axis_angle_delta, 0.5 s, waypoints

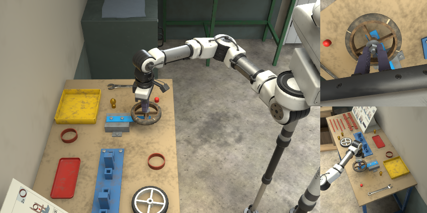R 739 -139 108, 1 -1 -100, 25 97 0, 16. Base. Camera 698 799 1013, -1 -72 -69, -100 2 0

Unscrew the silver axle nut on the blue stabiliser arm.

position: -0.2 0.2 0.0; rotation: 0.00 0.02 1.00 29.8; gripper: 0.0
base: 0.0 0.0 0.0
